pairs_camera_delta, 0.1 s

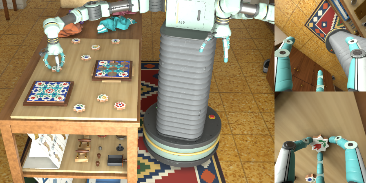R -449 -137 2029, -1 84 54, -41 -50 76, 54, tips 0 -33 147, 31 18 147, -31 18 147. L 393 -192 1775, -1 84 54, -96 -15 22, 142, tips 0 82 147, 71 -41 147, -71 -41 147. Base. Camera 1018, 1 -84 -54

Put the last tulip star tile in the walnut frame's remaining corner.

R: position x=+0 y=+0 z=+0 grip=-7 thumb thumb_x=+0 thumb_y=+0 thumb_z=-1 index index_x=-4 index_y=-2 index_z=+0 middle middle_x=+4 middle_y=-3 middle_z=+0 | L: position x=+0 y=+0 z=+0 | base forward=+0 left=+0 turn_left=+0.0
